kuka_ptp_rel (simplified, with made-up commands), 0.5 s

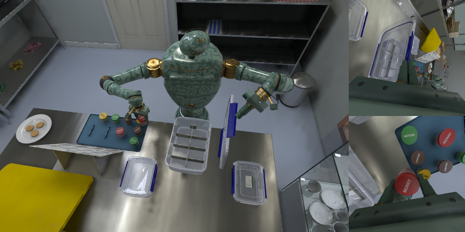R joints 94 69 -70 128 145 -130 -57, 384 -297 178, 0 -1 -100, -28 -96 1, 54. L joints 111 60 -59 98 -95 96 25, 509 231 426, 41 -65 -64, -6 -72 69, 2. Torso joints 291. Base. Camera 1062 34 1204, -57 -10 -82, -9 99 -7

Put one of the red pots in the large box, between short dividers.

R: PTP_REL {A1 4.29, A2 -25.96, A3 -6.33, A4 -7.92, A5 -3.06, A6 2.05, A7 12.96}
R: GRIP(46.4)
L: PTP_REL {A1 0.02, A2 0.00, A3 0.01, A4 0.05, A5 -0.01, A6 0.01, A7 0.05}
L: GRIP(0.5)
